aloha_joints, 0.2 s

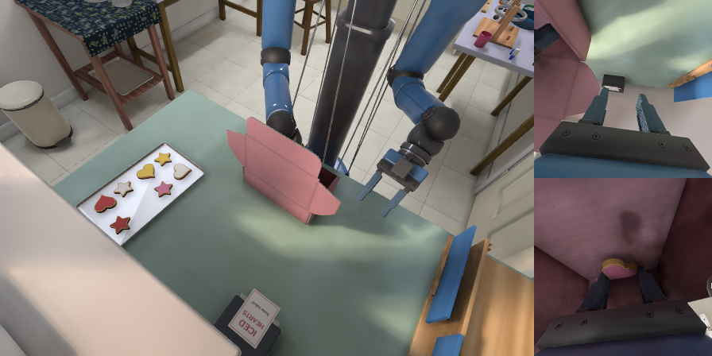R joints -30 -3 103 28 -75 -50, 396 84 29, 11 59 -80, -98 19 0, 51. L joints 19 -23 137 29 -69 -33, 441 233 166, 77 -21 -60, 26 96 0, 50. Torso joints 690. Base. Camera 847 145 722, -51 -23 -83, -48 88 5
[0.331, -0.397, 2.386, 0.504, -1.204, -0.582, 0.53, -0.525, -0.057, 1.799, 0.487, -1.315, -0.875, 0.54, 0.690, 0.000, 0.000, 0.000]

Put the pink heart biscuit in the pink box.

[0.332, -0.396, 2.386, 0.505, -1.204, -0.583, 0.53, -0.528, -0.053, 1.777, 0.488, -1.298, -0.881, 0.66, 0.690, 0.000, 0.000, 0.000]
